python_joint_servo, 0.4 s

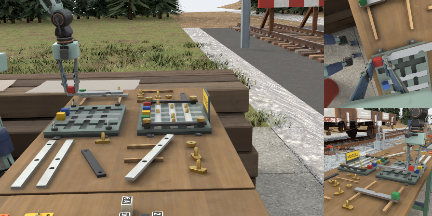R joints 19 32 12 117 0 32 -105, 462 -40 108, 2 10 -99, 99 10 3, 29. Torso joints 439. Base. Camera 1030 -1770 439, -11 97 -24, 99 10 -2
arm.servo_j([0.331, 0.552, 0.204, 2.036, -0.003, 0.556, -1.829])
arm.gripper.move(0.029)
torso.move(0.439)
base.move(0.000, 0.000, 0.000)

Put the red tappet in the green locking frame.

arm.servo_j([0.537, 0.635, 0.241, 1.985, 0.011, 0.528, -2.024])
arm.gripper.move(0.020)
